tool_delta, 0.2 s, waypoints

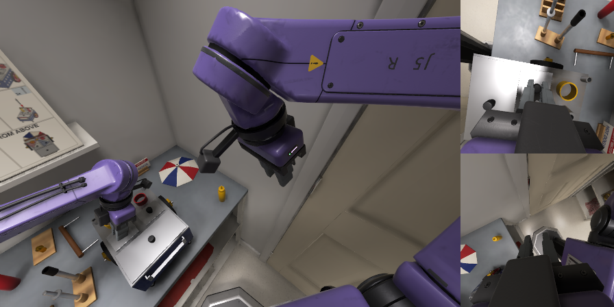R 94 232 192, 40 91 11, 56 -15 -81, 23. L -330 485 176, -26 93 -28, -79 -4 62, 16. Base. Head -12 43. Camera 654, 0 68 73, 100 0 0

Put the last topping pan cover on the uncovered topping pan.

R500500500 L497502502504503502484
